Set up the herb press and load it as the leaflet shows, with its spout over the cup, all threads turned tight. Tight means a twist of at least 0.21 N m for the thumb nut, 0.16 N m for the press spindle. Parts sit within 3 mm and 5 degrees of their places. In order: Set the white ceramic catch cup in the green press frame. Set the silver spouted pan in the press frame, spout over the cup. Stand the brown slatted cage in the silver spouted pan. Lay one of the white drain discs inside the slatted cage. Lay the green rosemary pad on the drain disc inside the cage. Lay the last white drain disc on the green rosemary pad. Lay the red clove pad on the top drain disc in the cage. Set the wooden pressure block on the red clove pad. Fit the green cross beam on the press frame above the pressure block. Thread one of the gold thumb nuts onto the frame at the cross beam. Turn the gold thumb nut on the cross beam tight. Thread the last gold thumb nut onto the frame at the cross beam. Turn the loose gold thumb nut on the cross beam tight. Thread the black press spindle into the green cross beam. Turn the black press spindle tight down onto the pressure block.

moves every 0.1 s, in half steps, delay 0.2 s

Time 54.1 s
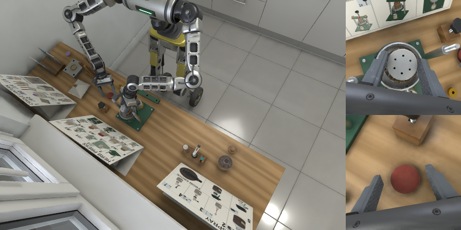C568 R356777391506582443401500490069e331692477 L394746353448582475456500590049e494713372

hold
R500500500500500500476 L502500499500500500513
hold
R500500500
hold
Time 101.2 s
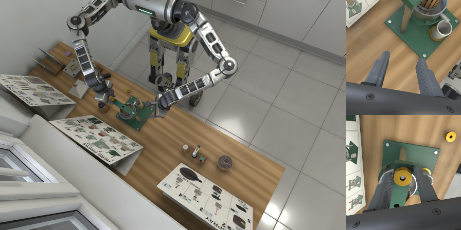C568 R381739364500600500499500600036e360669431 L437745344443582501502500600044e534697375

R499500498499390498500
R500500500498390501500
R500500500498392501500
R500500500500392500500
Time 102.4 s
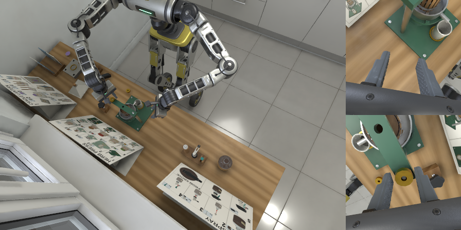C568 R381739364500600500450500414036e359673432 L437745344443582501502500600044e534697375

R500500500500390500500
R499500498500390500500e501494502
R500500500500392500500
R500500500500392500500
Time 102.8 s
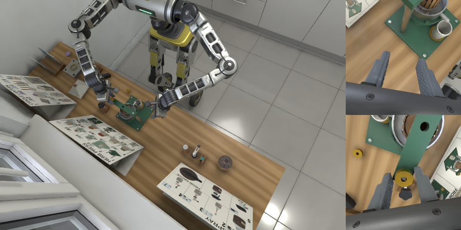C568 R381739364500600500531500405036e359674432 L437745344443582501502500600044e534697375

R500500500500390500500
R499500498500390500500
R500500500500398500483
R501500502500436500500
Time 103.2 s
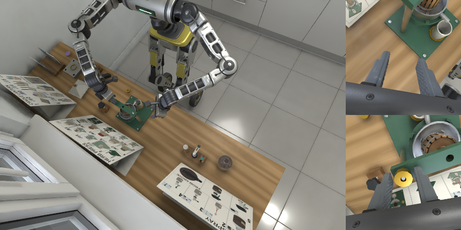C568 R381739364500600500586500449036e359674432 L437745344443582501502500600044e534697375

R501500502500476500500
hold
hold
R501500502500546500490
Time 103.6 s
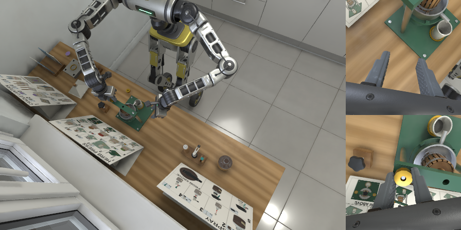C568 R381739364500600500599500487026e359675432 L437745344443582501502500600044e534697375

R501500502500592500500
R501500502500608500500
R501500502500610500500
R501500502500612500500
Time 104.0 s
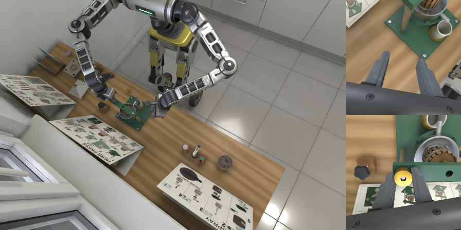C568 R381739364500600500584500446026e358674432 L437745344443582501502500600044e534697375

R501500502502612499500
R501500502502612499500
R501500502500610500500
R501500502500610500500e502490499
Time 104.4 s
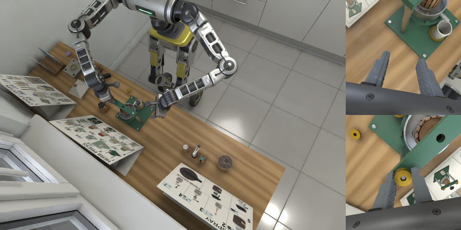C568 R381739364500600500517500401026e359674432 L437745344443582501502500600044e534697375

R500500500500610500500
R500500500500608500500
R500500500500608500500
R500500500500610500500
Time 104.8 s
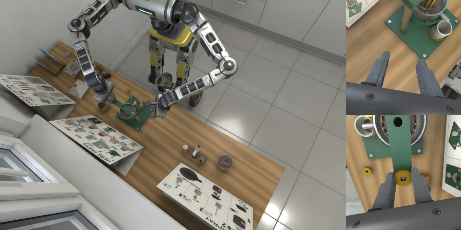C568 R381739364500600500438500422026e359673432 L437745344443582501502500600044e534698375

R500500500500610500500
R500500500500608500500
R500500500500608500500
R500500500500610500500
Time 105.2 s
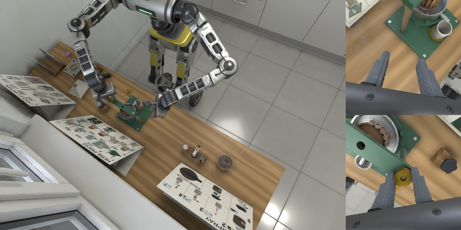C568 R381739364500600500400500503026e359672432 L437745344443582501502500600044e534698375

R500500500500610500500
R500500500500608500500
R500500500500608500500
R500500500500608500500e503486500
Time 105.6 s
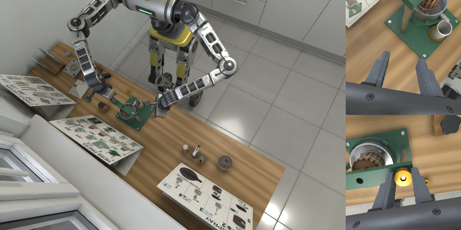C568 R381739364500600500427500569026e359671432 L437745344443582501502500600044e534698375

R500500500500610500500
R500500500500610500500
R500500500500602500500
R500500500500564500500
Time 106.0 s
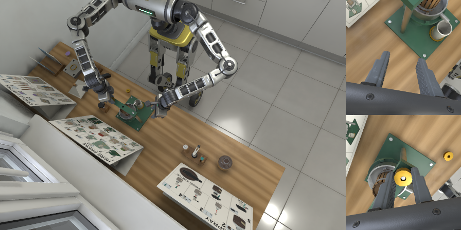C568 R381739364500600500502500600026e360669431 L437745344443582501502500600044e534697375

R500500500500516500510
R500500500500458500500
R500500500500412500500
R500500500500394500500
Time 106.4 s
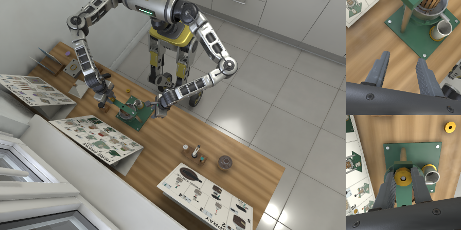C568 R381739364500600500526500597036e360669431 L437745344443582501502500600044e534697375

R501500502500392500500
R500500503500390500500
R500500500500390500500
R499500498500390500500
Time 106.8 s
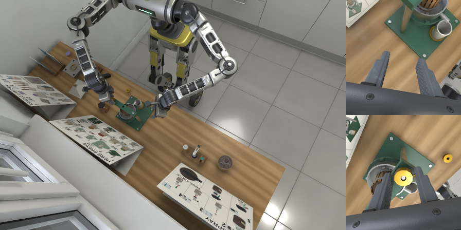C568 R381739364500600500456500590036e359670432 L437745344443582501502500600044e534697375

R500500500500398500483
R500500500500436500500
R500500500500476500500
hold
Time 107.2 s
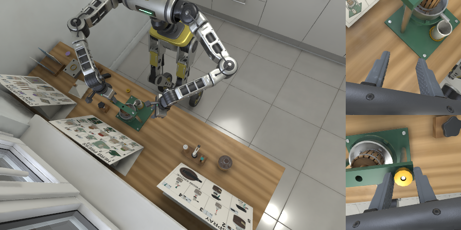C568 R381739364500600500406500534025e359672432 L437745344443582501502500600044e534697375

R500500500500500500491
hold
hold
R500500500500530500500
R500500500500562500500
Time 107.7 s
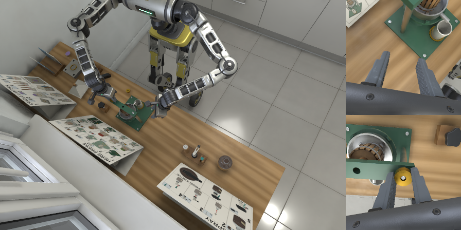C568 R381739364500600500405500532025e359672432 L437745344443582501502500600044e534697375

R500500500500572500500
R500500500500570500500
R500502500500566500500
R500502500500560500500
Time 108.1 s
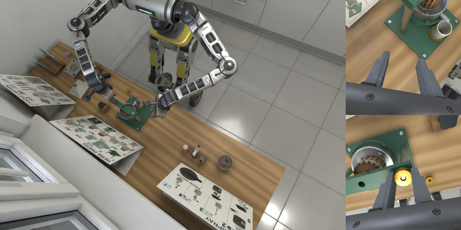C568 R381739364500600500428500570026e359671432 L437745344443582501502500600044e534697375

R500500500500554500500
R500500500500550500500e501490502
R500500500500546500500
R500500500500544500500
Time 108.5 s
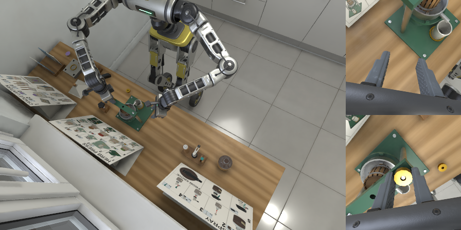C568 R381739364500600500461500592027e359670432 L437745344443582501502500600044e534697375

R500500500500540500500
R498500501500538500500
R500500500500536500500
R498500501500530500500
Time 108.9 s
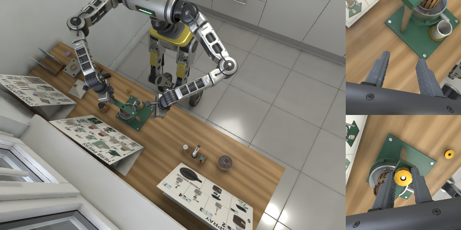C568 R381739364500600500492500600025e360669432 L437745344443582501502500600044e534697375

R498500501500522500500
hold
hold
R498500501500504500510
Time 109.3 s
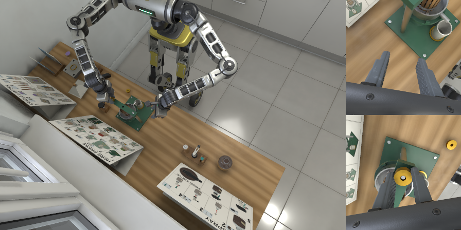C568 R381739364500600500505500600026e360669432 L437745344443582501502500600044e534697375

hold
hold
hold
R493480500501496502500 L487498513502488496503
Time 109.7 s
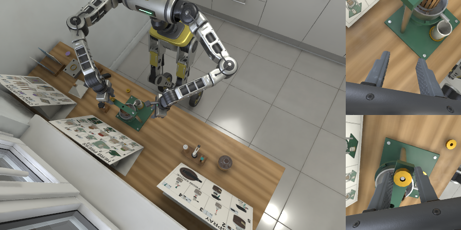C568 R381739364500600500507500600036e359669432 L437745344443582501502500600044e534697375

R481464502501490504500 L472498526501476492500
R449468506500480510500 L462504536500470487500
R419482509499472516500 L459510539502468486500
R402492510499468518500 L458514540503466488500
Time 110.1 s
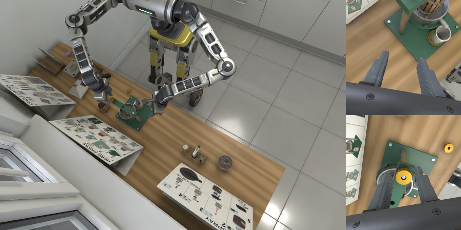C568 R375734365496600500498500600036e358666433 L432745349448585493487500599047e530699373

R402498510497466520500 L459516542503464488500
R405506510496466518500 L460520543505464486500
R406510509493468518500 L459520542506464488500
R405516507493468518500 L459520542506466488500e426520492
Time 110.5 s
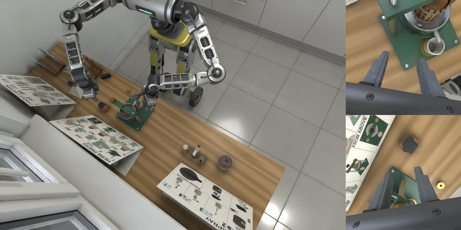C568 R354733367483598495473500596036e351665439 L423749358460590483462500592047e517704370

R408522508493468518500 L460522543506466488500
R414534506492468516500 L461522545509464488500
R425542504491470514500 L460522546510464490500
R451542502491476512500 L460524546510466490500
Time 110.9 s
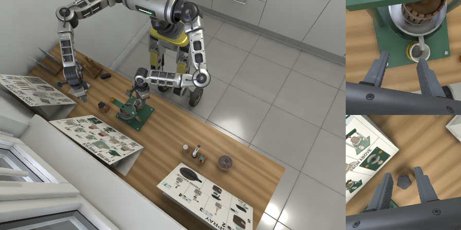C568 R333738369473595484450500587036e344667447 L414754368474594479439500579047e500709370

R476536501494482509500 L461524545510466490500
R490520500496490505500 L461524545511466491500
L460524546511466491500
L460524546512466493500
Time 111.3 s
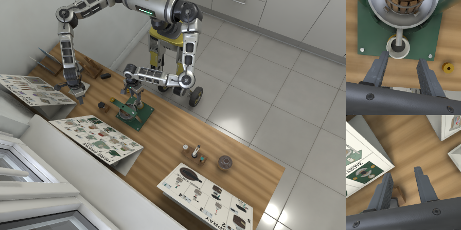C568 R326746369469592476438500579036e341671450 L404760379488598482418500557047e483714374

L458526544511466494500
R502500499 L458526544512466496500
L460528546514466495500
L461528545513466497500
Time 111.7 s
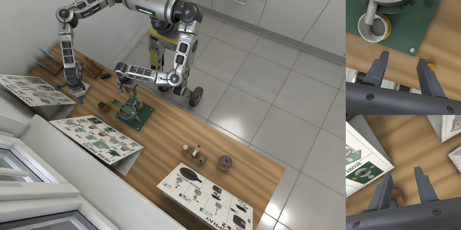C568 R326746369469592476438500579036e341671450 L395766389496599490406500534047e469718382

L461530545513468497500
L468530534512472499500
L477526525509478498500
L488516514504488499500
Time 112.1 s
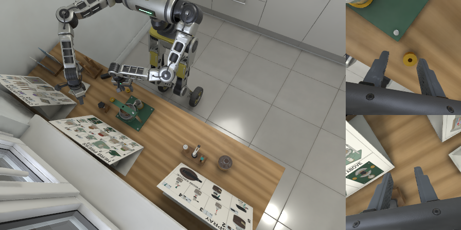C568 R326746369469592476438500579036e341671450 L388771397500600498401500513047e460721390

L495504504501496502500
hold
L502500499
L502502499
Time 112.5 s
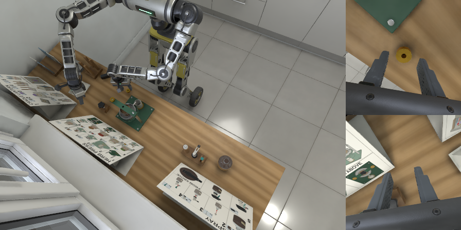C568 R326746369469592476438500579036e341671450 L387773399500600500400500507047e458721392

L500514500
L499526498
L499528498
L500524500
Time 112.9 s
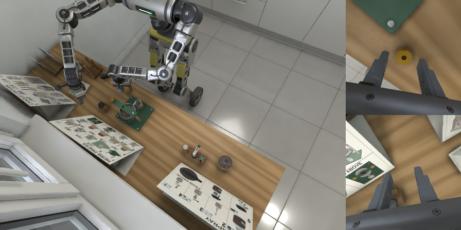C568 R326746369469592476438500579036e341671450 L387776399500600500400500508047e459722393

L501514502
hold
L500500500
hold
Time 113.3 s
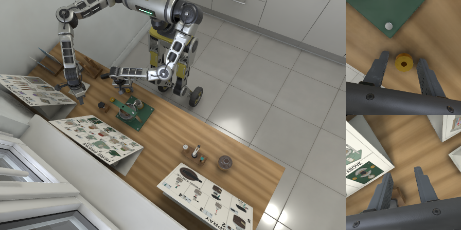C568 R326746369469592476438500579036e341671450 L387780399500600500400500507047e459723393

L500500500500500500472
hold
hold
hold
hold
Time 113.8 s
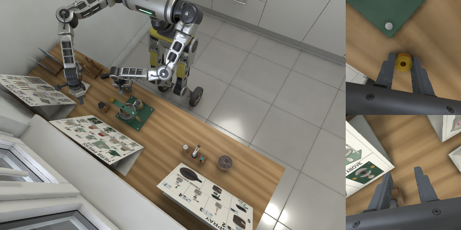C568 R326746369469592476438500579036e341671450 L387780399500600500400500508025e459723393

L500500500500500500491
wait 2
R494488489502488496500 L500478500
R493476478507476492524 L504454502500498500500
R503472475508468491500 L525440503500484500500
R517478477511466491500 L548436501500470500500e539496465
R533494490511466491500 L554436479500464500500e544478449
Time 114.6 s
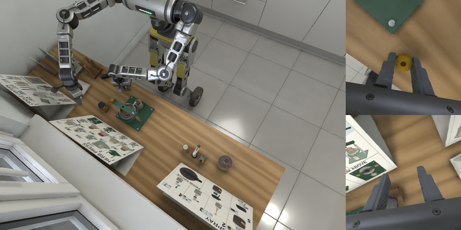C568 R326741365479595476425500566060e342671448 L390770399500600500400500499025e461722391

R544512504511466491500 L549434455500462500500e541456438
R544524514511466494500 L542436440502462499500e538446438
R542528516511464494500 L538440431502464499500e536440442
R542530516514464495500 L534442426502464499500e535436448
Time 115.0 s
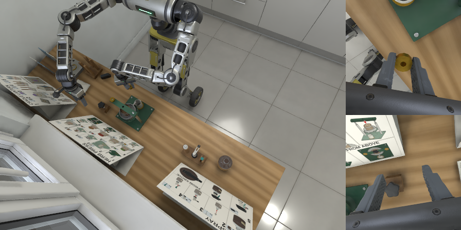C568 R334743365489597479412500547060e343673447 L400757391499600500403499474025e470714378

R542530516514466495500 L532444423500462500500e534448462
R541532517512466496500 L528446421500462500500e531450468
R538532516513466497500 L524450419500464500500e527448472
R535536516514466499500 L521452416499464498500e520456480
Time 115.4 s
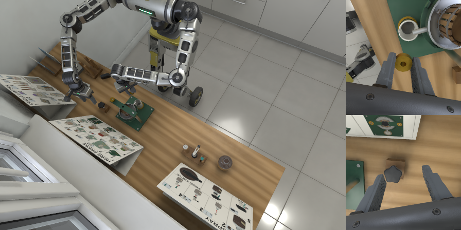C568 R344751369498599488402500518060e344676445 L407743372500600500416500445025e478702369

R531536511514466499500 L520456414499464498500
R521532501513470500500 L513462415500464500500
R507528492510476500500 L504468416500466500500
R502516493506486498500 L497482434500474500500
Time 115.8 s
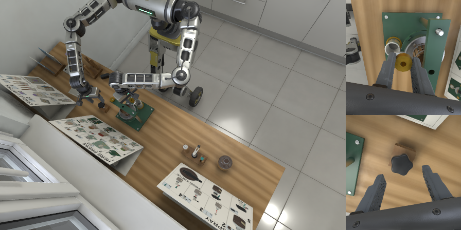C568 R350758371500600497400500496060e348680441 L411735355500600500432500427025e481694365

L492494456498482501500
L493498478
hold
hold
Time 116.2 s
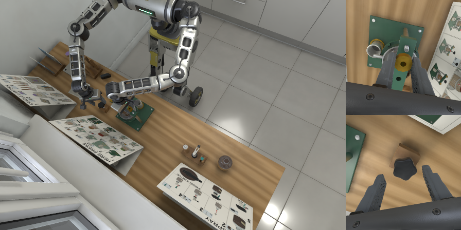C568 R350760370501600500401501490060e351683439 L410732344500600500444500417025e478690365

hold
L506508498
L511516494
L511520494
L506518495
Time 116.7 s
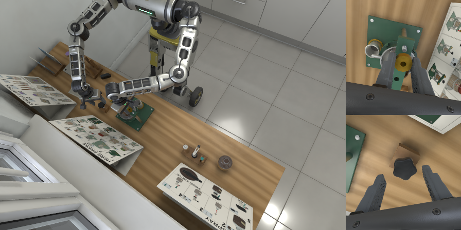C568 R350760370501600500400501490060e351682439 L410733344500600500443500418025e479691365

L503516498
L502514499
L500510500
hold
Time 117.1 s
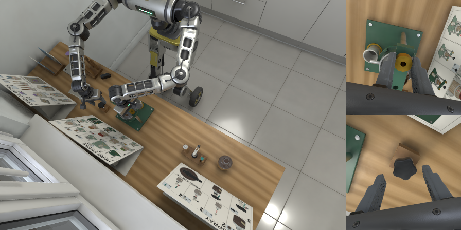C568 R350760370501600500400501490060e351682439 L412738343500600500443500418025e480693365

hold
L500502500500546500500
L500502500500592500500
L501502502500608500500
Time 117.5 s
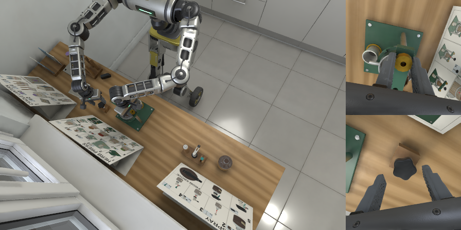C568 R350759370501600500400501490060e351682439 L412738343500600500432500426025e480692365

L501502502499608498500
L501502502499610498500
R500500500 L501502502502610499500
L501502502502610499500
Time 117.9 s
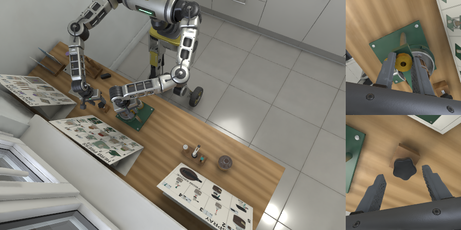C568 R350760370501600500400501490060e351682439 L412738343500600500401500489025e481690365

L501502502499610498500
L501502502499610498500
L501502502500610497500
L503502500500610497500
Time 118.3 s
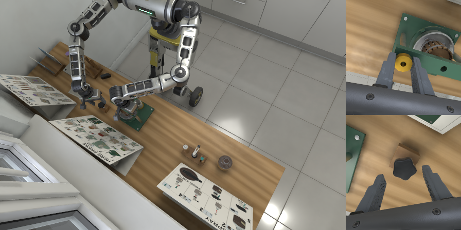C568 R350760370501600500400501490060e351683439 L412738343499600500425500567025e481688364

L503502500499610498500
L503502500500610500500
L503502500499610498500
L503502500499610498500
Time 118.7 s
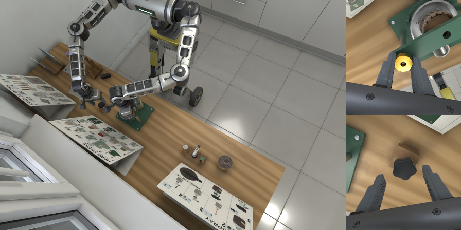C568 R350760370501600500400501490060e351683439 L412738343499600500500500600025e481686364

L503502500499610498500
L503502500499608498500
L503502500502608499500
L502502499502610499500
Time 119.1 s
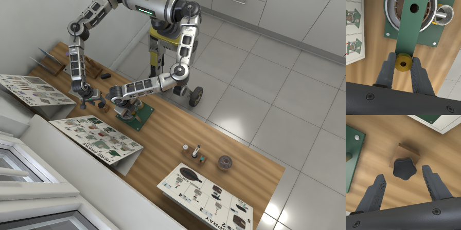C568 R350760370501600500400501490060e351683439 L412738343499600500574501567025e481685364

L502502499499610498500
L502502499499610498500
L502502499499610498500
L502502499499610498500
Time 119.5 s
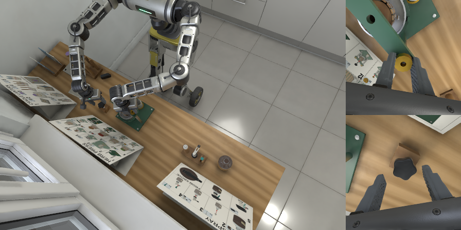C568 R350760370501600500400501490060e351683439 L412738343499600500600501491025e481684363

L502502499499602498500
L502502499499564498500
L502502499499516498511
L502502499499460498500
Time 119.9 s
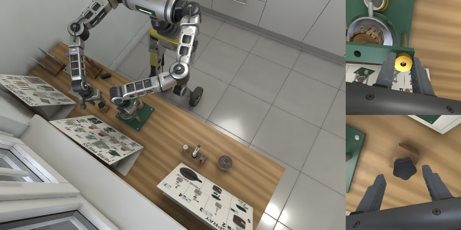C568 R350760370501600500400501490060e351683439 L412738343500600500563501422025e481683363

L500502500500414500500
L498500501500394500500
L500498500500390500500
L499498498498390501500
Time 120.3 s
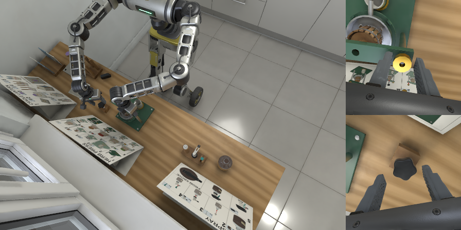C568 R350760370501600500400501490060e351683439 L412739343500600500594500465036e481684363

L500500500498390501500
L500500500500390500500e498510501
L500500500500390500500
L498500501500392500500
